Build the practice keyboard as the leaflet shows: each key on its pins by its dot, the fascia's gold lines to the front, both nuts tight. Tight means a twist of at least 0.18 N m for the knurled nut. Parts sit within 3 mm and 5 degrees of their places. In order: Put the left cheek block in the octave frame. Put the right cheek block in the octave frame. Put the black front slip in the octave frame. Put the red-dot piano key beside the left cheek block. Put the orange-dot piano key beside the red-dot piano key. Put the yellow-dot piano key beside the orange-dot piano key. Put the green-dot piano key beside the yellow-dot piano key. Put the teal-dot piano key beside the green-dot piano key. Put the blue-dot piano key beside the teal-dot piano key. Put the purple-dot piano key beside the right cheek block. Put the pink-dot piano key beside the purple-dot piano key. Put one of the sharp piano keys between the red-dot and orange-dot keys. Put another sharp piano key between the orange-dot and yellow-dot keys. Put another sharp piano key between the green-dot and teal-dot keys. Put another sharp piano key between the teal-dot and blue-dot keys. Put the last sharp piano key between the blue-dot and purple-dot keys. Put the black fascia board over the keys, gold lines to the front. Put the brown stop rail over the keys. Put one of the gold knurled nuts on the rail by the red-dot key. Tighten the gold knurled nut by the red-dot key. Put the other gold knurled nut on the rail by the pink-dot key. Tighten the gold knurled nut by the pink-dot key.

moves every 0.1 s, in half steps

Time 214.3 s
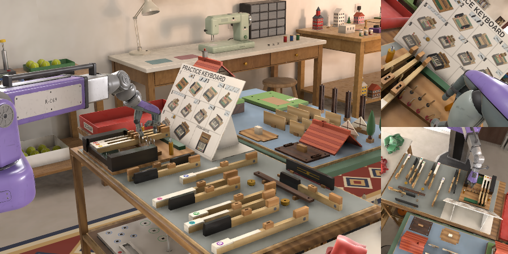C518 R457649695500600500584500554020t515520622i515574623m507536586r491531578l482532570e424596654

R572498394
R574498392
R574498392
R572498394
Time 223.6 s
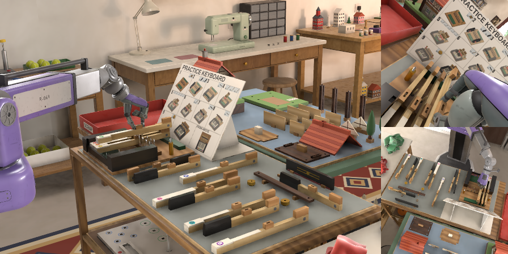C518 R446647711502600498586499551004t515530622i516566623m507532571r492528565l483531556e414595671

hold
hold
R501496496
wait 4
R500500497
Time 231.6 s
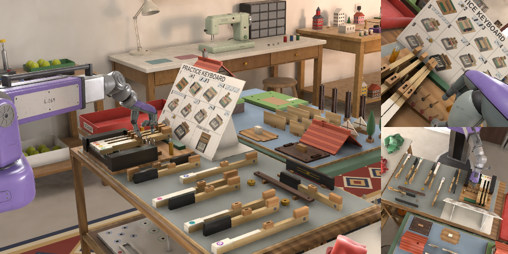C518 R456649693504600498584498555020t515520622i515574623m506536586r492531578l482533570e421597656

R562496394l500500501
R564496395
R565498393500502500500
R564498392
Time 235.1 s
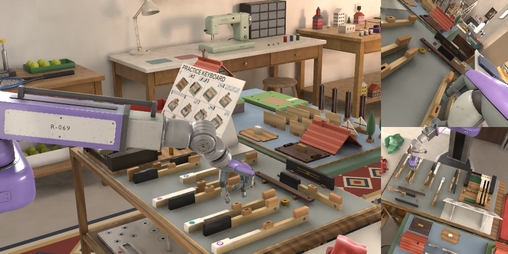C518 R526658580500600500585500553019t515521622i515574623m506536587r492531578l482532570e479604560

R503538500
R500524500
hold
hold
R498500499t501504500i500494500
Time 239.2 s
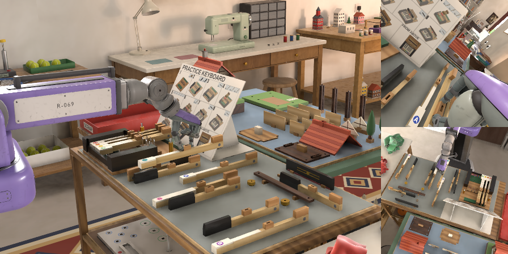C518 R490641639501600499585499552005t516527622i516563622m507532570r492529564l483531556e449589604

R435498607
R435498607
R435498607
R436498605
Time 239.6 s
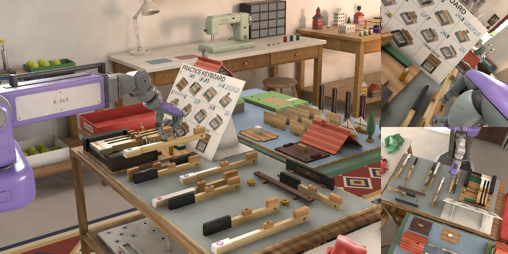C518 R476641663501600499585499552005t516527622i516563622m507532570r492529564l483531556e439589624

R435498607501500498500
R436498605
R436498605
R437500604
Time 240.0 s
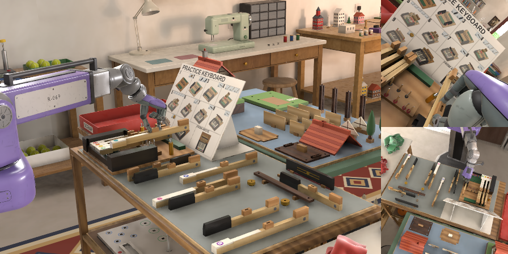C518 R462641686502600499585499552005t516527622i516563622m507532570r492529564l483531556e428590644

R442502597
R448506587
R455510572
R471522546
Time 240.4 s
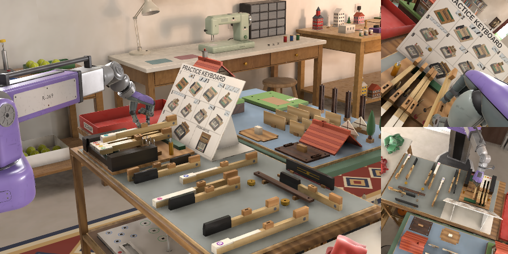C518 R452643704502600499585499552005t516527622i516563622m507532570r492529564l483531556e420591662

R485528522
R495520503
R498504499
hold
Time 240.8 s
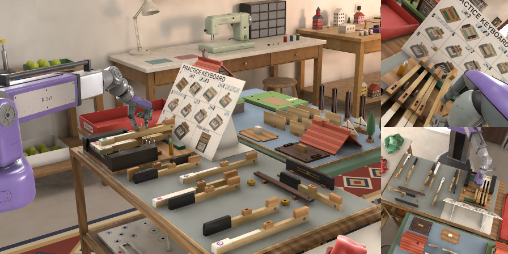C518 R451647705502600500585499552005t516527622i516563622m507532570r492529564l483531556e418595664

hold
hold
hold
R501498496
hold
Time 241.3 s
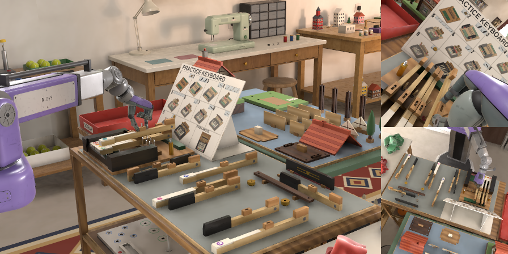C518 R451647705502600500585499552005t516527622i516563622m507532570r492529564l483531556e418595664

hold
R501496498
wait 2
R500498497
R500498497500498500500
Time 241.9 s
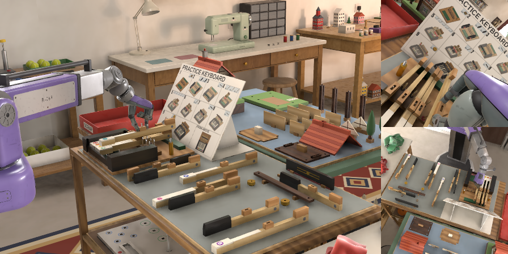C518 R451647705502600500585499552005t516527622i516563622m507532570r492529564l483531556e418595664

R500498497499496502500
hold
R500498497
hold
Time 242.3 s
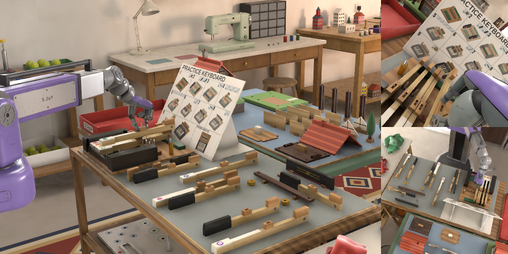C518 R451647705501600499584500554005t516527622i516563622m507532570r492529564l483531556e419595664

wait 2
R500500497
R500502497498500499500
R501504498
R501508498
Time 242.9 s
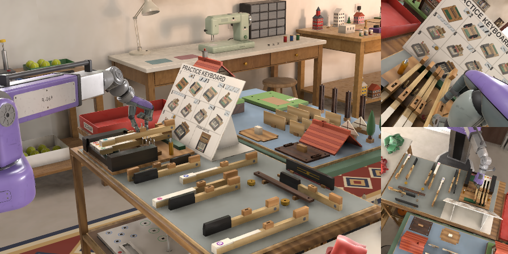C518 R451648705502600498584500554005t516527622i516563622m507532570r492529564l483531556e419595664

R500510497
R500508497
R500508497
R500508497
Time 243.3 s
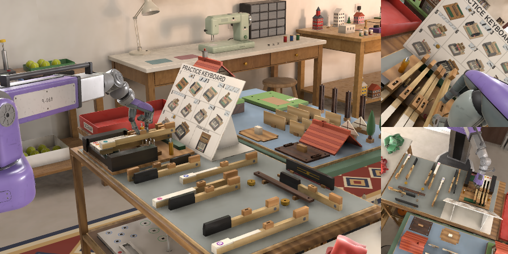C518 R451650705501600498584500554005t516527622i516563622m507532570r492529564l483531556e419597664

R498508499
R498508499t502514496i501491498r500500499
R501508498
R501508498
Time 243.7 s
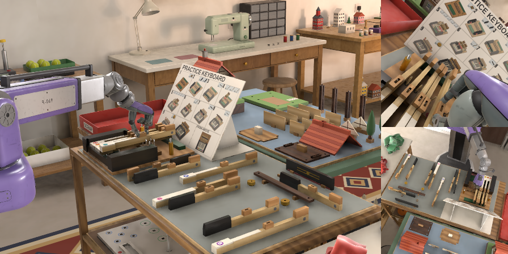C518 R451653705501600498584500554005t516527622i516563622m507532570r492529564l483531556e419599664

R500508497
R500510497500502500500
R500510497
R500508497
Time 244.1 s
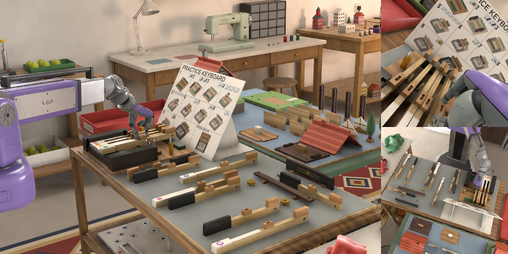C518 R451655705501600498585500553005t516528622i516563622m507532570r492529564l483531556e419601665

R501508498
R501508498
R500508497
R500506497
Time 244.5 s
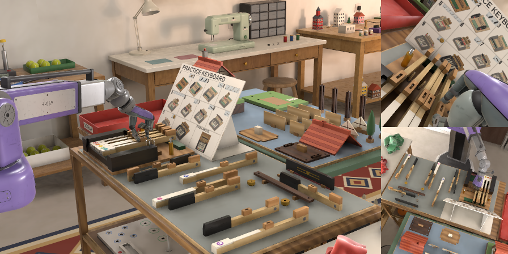C518 R451657705501600498585500553005t516528622i516563622m507532570r492529564l483531556e419603665

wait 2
Rt500507498i500495499
Rt500499500i500499500r500500501
Ri500501500r500500501
Rr500500499
Rt500499500i500501500r500500499
Ri500501500
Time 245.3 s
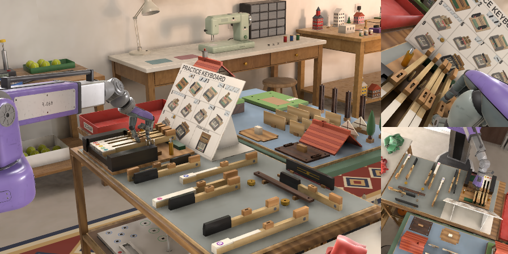C518 R451658705501600498585500553008t516526622i516565623m507532570r492529564l483531556e419604665

Rt500495500i500505500m500500501r500500501
Rt499491500i499510500m500500506r499501505l500500502
Rt499491500i499508500m500502511r500501506l500500508
Rt499493500m500502507l500499509
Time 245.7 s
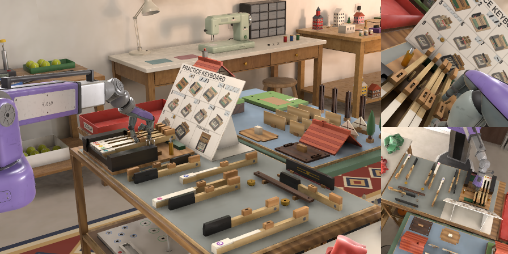C518 R451658705501600498585500553018t516520622i515574623m507533578r492529570l483531561e419604665

Rt499495500i500501500m500501504r500502508l500501509
Rm499501503r499502507
R500488497t499502500i500499500m499503508l500502506
R500468497t500508499i501494499m499502505r500500501l500501502
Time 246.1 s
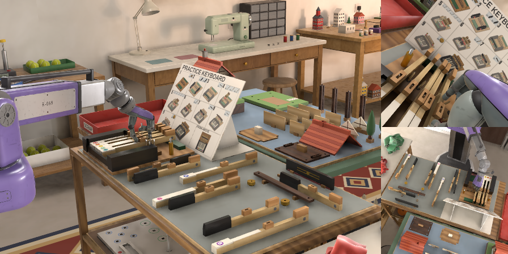C518 R451657705501600498585500553021t515518622i515574623m506534582r491531577l482532568e419603665

R516448487t501513498i501489499m500500498r500499496l501500498
R542436470t501512498i501489499l501499496
R568444450t499496501i499505501m500501503r500500501l500501502
R590464436502500501500t499492502m500501505l500501502
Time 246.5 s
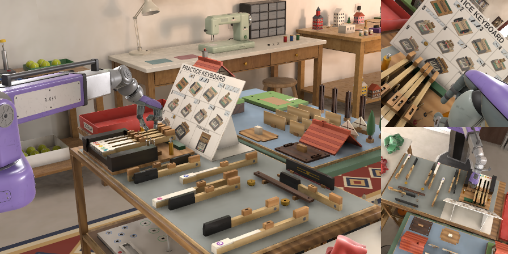C518 R461645697501600498585500553009t515527621i515568623m506535584r492531576l482532567e425594659

R602482428l499501504
R607492424m500501502
R607498424i500502500
R604498425l500500502
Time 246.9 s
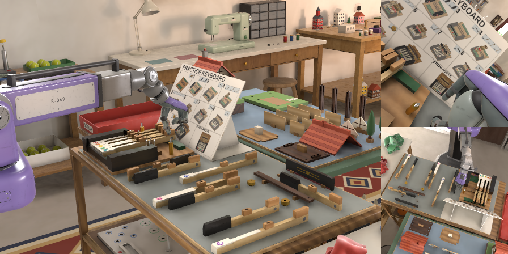C518 R481644684500600499585500553018t515521622i515574623m506536587r491531578l482532570e444592646

R604498425
R604498425500502500500
R603500426
R600504429501500498500
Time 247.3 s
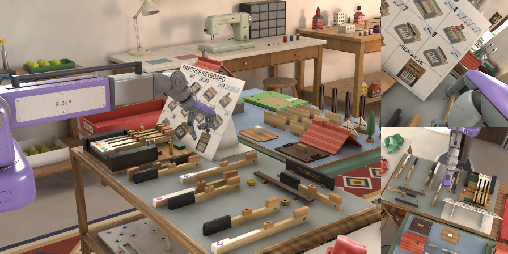C518 R507644666500600499585501553019t515521622i515575623m506536587r492531578l482532571e464592634

R591514435501500498500
R576528443
R554540459
R528544478
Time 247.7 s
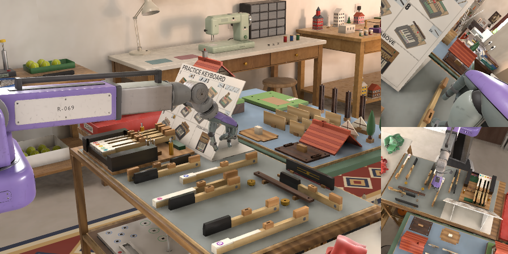C518 R521651656500600500585500553019t515521622i515575623m506536587r492531578l481532571e478597625

R508534491
R500514497
R497502497
hold
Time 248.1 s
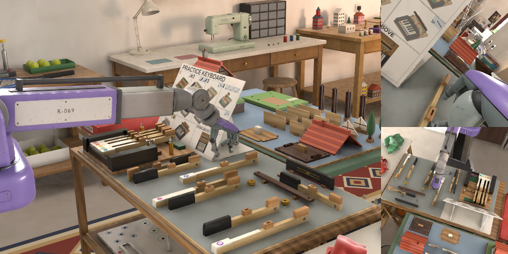C518 R522655656500600500585500553019t515521622i515575623m506536587r492531578l481532571e479601624

hold
hold
hold
R498498499
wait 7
R500500497
R500516497
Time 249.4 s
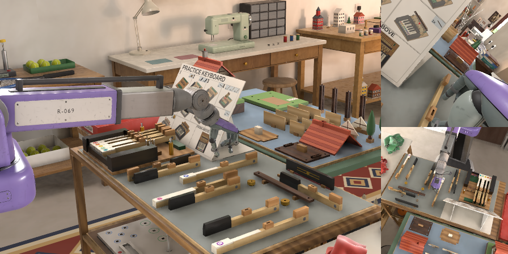C518 R522655656500600500585500553019t515521622i515575623m506536587r492531578l481532571e479601624

R500532497
R498540499
R498538499
R500524497
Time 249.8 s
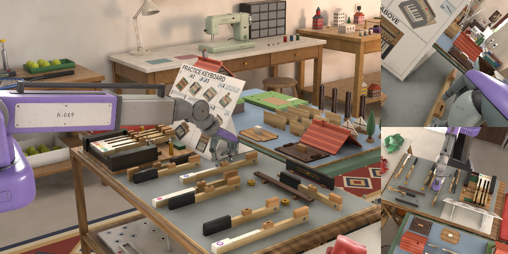C518 R521663656500600500585500553019t515521622i515575623m506536587r492531578l481532571e479608624

R500506497
hold
Rt500502500i500492500
Rt500505500i501489499
Ri501490499
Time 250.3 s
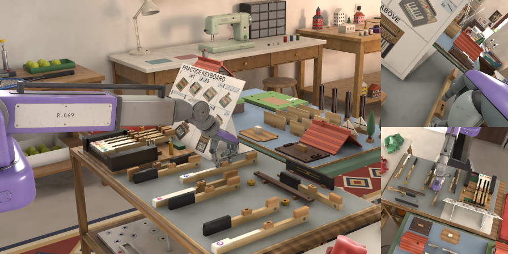C518 R521664656500600500585500553015t515522622i515568623m506536587r492531578l481532571e479609624

Rt500505500i501494499
Rt500504500i499503500
Rt500501499i499503500
Rt500505498i500497499m500499498r500500498l501500499
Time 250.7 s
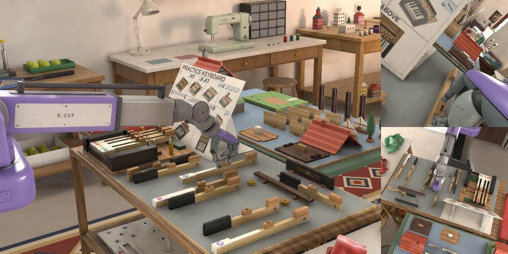C518 R522664656500600500585500553010t515526622i515567622m506537587r492531578l481532571e479609624

Rt501509497i501491499m500498496r500499496l502499496
Rt501511497i502489498m500498496
Rm500498496r500499496l502499496
R500494497t501511497m500498496r500499496l502500496
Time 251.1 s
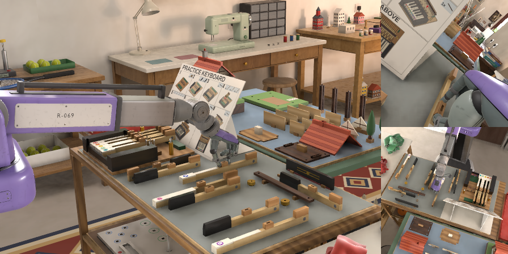C518 R522664656500600500585500553006t515528621i516564622m506535583r492530575l483531567e479609624

R500482497m500498496r500499496l501499496
R498464499m500499496r500499496l501499496
R498448499i501490498m501499496r500499496l501499496
R498438499m501499496r500499496
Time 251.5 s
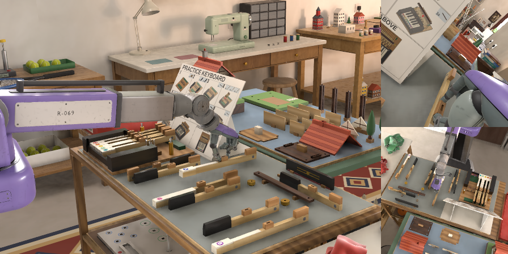C518 R521659656500600500585500553005t515529621i516565622m506533579r492529571l484530562e479604624

R500442497m500499496r500499496
R500454497t501510498m500499496r500499496l500501499
R500474497
Ri501489498m500500497r500500496l500501499
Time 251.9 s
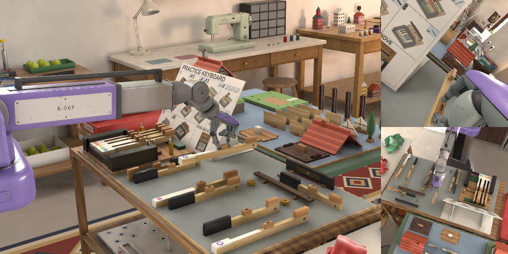C518 R521649656500600500585500553004t515529621i516565623m507532574r492528567l483530559e479596624

hold
hold
R491480495t501510497m500501498r500501498l500501499
R476462491
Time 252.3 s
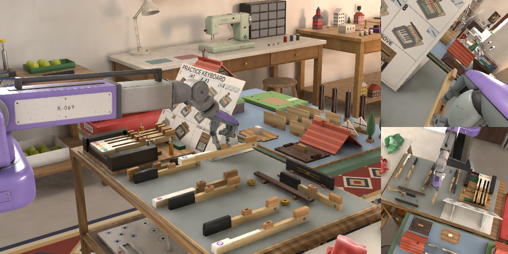C518 R521648656500600500585500553005t515528622i515564622m507532572r492528565l483531557e478595624

R445458482
R414468472501500498500
R389482472501498498500
R379492485
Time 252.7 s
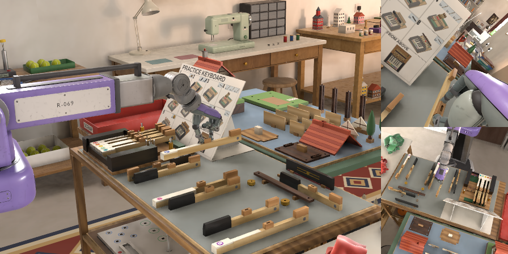C518 R505641652501600500585499553005t515528622i515564622m507533570r492529564l483531556e462590618

R381496517
R387498551500500500500
R400500576
R410500590
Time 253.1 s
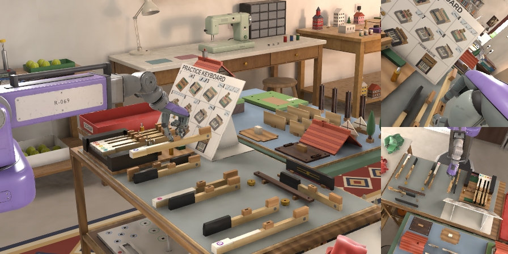C518 R483641658502600500585498553005t515528622i515564622m507533570r492529564l483531556e441590624

R421498598502498501500
R429498602503498500500
R433498600
R435500597
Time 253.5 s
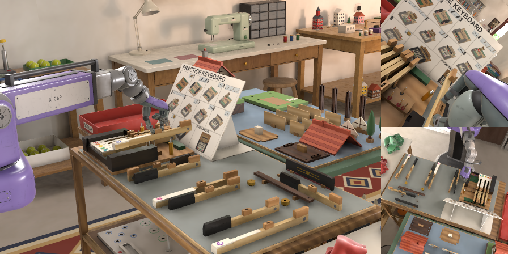C518 R465641682503600501584497553005t515528622i515564622m507533570r492529564l483531556e428590643

R444506586
R452512572t502512496i501491498r499500498
R469522545
R482528522
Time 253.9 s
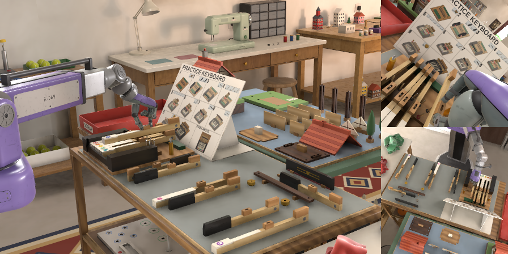C518 R455644698502600501584498553005t516529621i515565623m507533570r492529564l483531556e421593657

R495520506
Rt501509497r500500499
R500498497
hold
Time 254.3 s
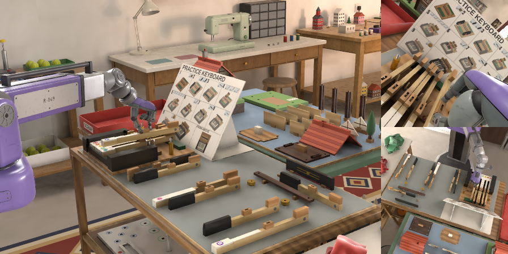C518 R454647699502600501584497554005t516529621i515565623m507533570r492529564l483531556e420595658

hold
R500498497501498498500
hold
R500498497501498498500
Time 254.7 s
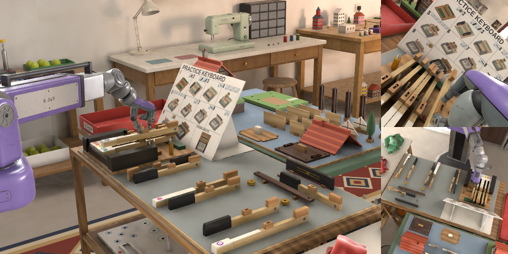C518 R454647699503600502584497554005t516529621i515565623m507533570r492529564l483531556e420595657

R500498497501496498500
hold
R500498497500498500500
hold
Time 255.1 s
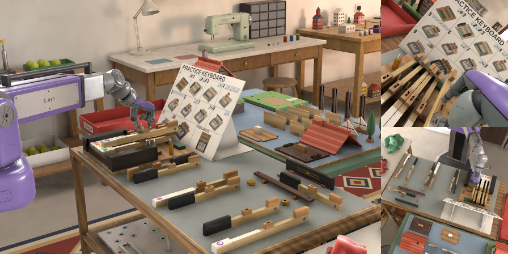C518 R454647699503600502583496556005t516529621i515565623m507533570r492529564l483531556e420595656

hold
hold
R501498498
R501500498500500497500
R500504497
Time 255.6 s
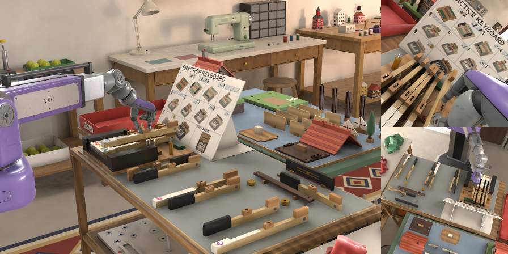C518 R454647699504600502583496556005t516529621i515565623m507533570r492529564l483531556e420596657

R500506497
R500508497
R500508497
R498508499
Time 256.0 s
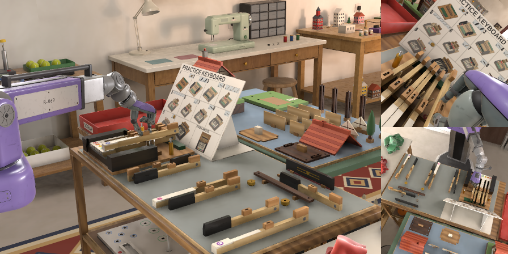C518 R454649699505600501583495556005t516529621i515565623m507533570r492529564l483531556e420598656

R500508500
R501508498t500509498i502489498
R500508497
R500508497
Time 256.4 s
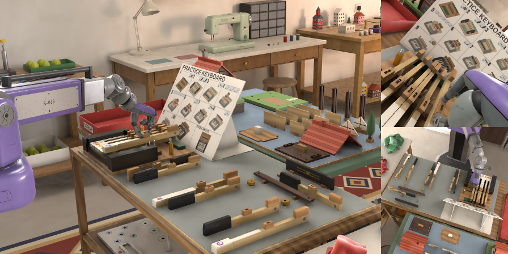C518 R454652699505600502583495556005t515528622i516564623m507533570r492529564l483531556e420599657

R500508497
R500508497t501512496i501491498
R500508497502502501500
R500508497
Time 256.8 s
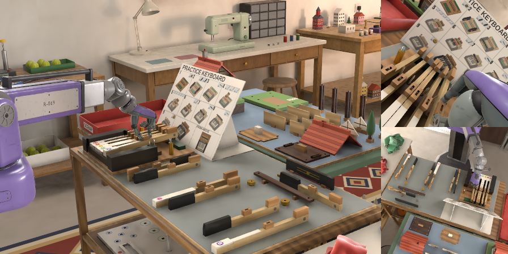C518 R454654699504600502583496556005t515529621i516565623m507533570r492529564l483531556e420601657

R501508498500502500500t501510497
R501510498
R498510499
R500508497
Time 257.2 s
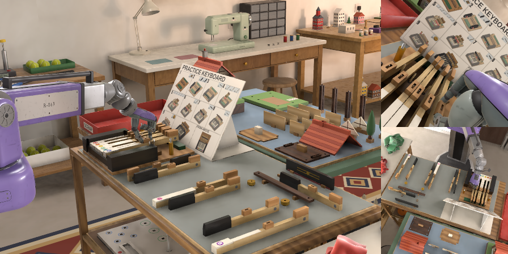C518 R454657699504600502583496555005t515529621i516565623m507533570r492529564l483531556e420603657

R500506497
R500506497
hold
Rt501508498i501488497
hold
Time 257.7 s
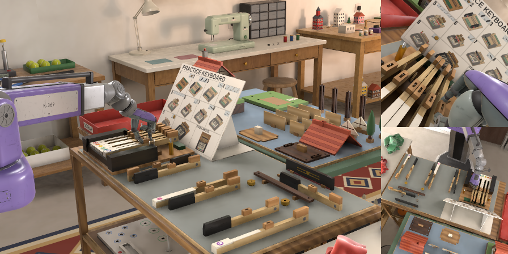C518 R454657699504600502583496555004t515530621i516566623m507533570r492529564l483531556e420604657

R501504498
R501494498
R501486498
R501486498
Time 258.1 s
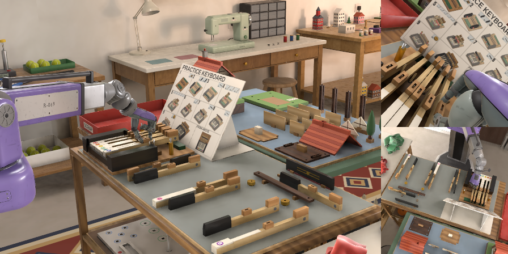C518 R454656699504600502583496555005t515529621i515565622m507533570r492529564l483531556e420603657

R500492497
hold
hold
hold
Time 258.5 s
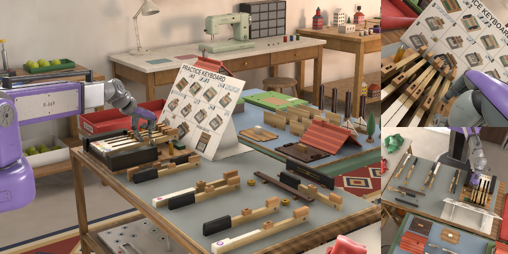C518 R454655699504600502583496555005t515529621i515565622m507533570r492529564l483531556e420602657

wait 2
R501498498500502500500
R501498498500504503500
hold
R500498497500502500500
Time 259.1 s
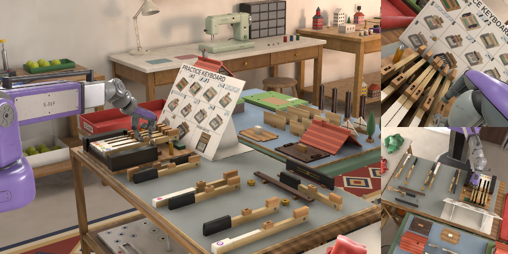C518 R454655699503600502584497553005t515529621i515565622m507533570r492529564l483531556e420602657

hold
hold
R500500497
R501504498
R501506498
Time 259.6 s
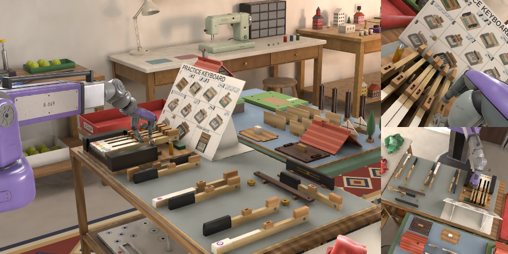C518 R454656699503600501585496553005t515529621i515565622m507533570r492529564l483531556e420603658

R500506497
R500506497
R498506499
hold
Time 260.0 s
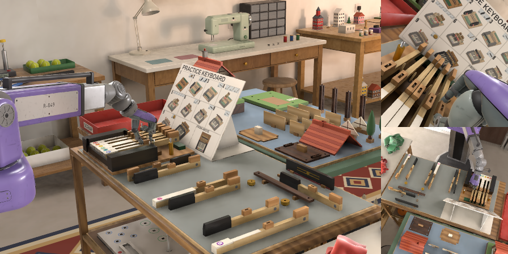C518 R454658699503600501585496553005t515529621i515565622m507533570r492529564l483531556e420604658

hold
hold
Rt501505499i501495499
Rt501500500i500501500r500500499
Rt500499500r500500499
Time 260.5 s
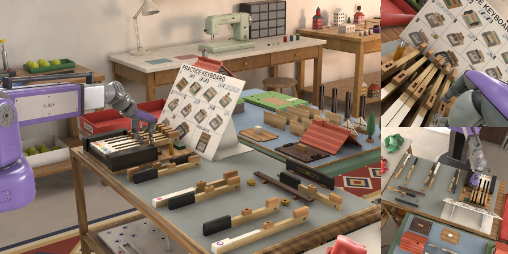C518 R454658699503600501585496553006t515528621i515566622m507533570r492529564l483531556e420604658

Rr499500500
Rt500498500i500501500r499500500
Rt500498500m500500501r500500501l500500501
Rt500496500i500503500
